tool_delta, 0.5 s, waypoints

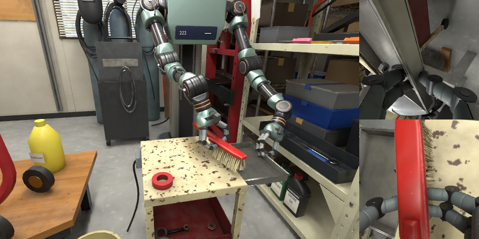R 143 355 636, 37 90 -21, -84 24 -49, 27, tips 0 -31 130, 12 16 129, -12 11 129. L 352 434 708, -50 65 -57, 81 58 -6, 0, tips 0 7 144, 12 -9 146, -12 -10 146. Camera 412, 0 37 93, 100 -1 0

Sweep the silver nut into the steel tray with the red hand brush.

R459512472515492463485t500513495i500484490m500496498 L500499499501500500500t500485493i500515492m500525484
